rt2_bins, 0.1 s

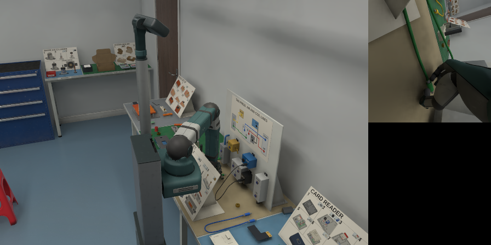R 444 382 852, 55 -7 -83, 13 99 0, 13, tips 17 27 107, 17 67 108, 6 44 74. Base. Camera -252 -1176 2063, 25 86 -44, 96 -27 0

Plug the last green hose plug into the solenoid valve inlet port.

0 128 128 127 128 128 128 219 128 128 128 128 128 128 128 128 128 128 128 128
